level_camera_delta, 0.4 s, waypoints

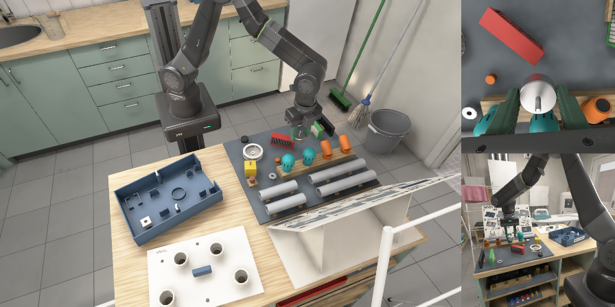R 208 691 695, 1 100 0, 94 0 35, 41. Base. Camera 800, -4 74 67, 100 5 0

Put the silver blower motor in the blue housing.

R362488445500493501486 B500500500
